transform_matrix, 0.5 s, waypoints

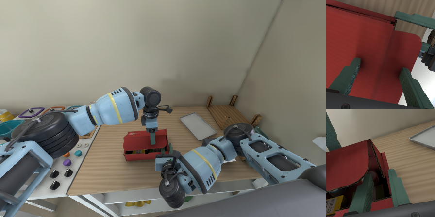R 415 -95 965, 96 -13 -26, -14 -99 -5, 26. L 447 -33 1017, -18 2 -98, -98 9 18, 64. Base. Camera 106 -17 1449, 78 -15 -61, -19 -98 0
right matrix: 0.247 -0.144 0.958 0.415 -0.088 -0.988 -0.125 -0.095 0.965 -0.053 -0.257 0.965; gripper: 0.026
left matrix: -0.093 -0.980 -0.178 0.447 -0.996 0.090 0.021 -0.033 -0.004 0.179 -0.984 1.017; gripper: 0.064
base: 0.000 0.000 0.000

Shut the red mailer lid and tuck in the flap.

right matrix: 0.437 0.073 0.897 0.411 0.169 -0.986 -0.003 -0.141 0.884 0.153 -0.443 0.976; gripper: 0.041
left matrix: -0.093 -0.980 -0.179 0.447 -0.996 0.090 0.021 -0.033 -0.004 0.180 -0.984 1.016
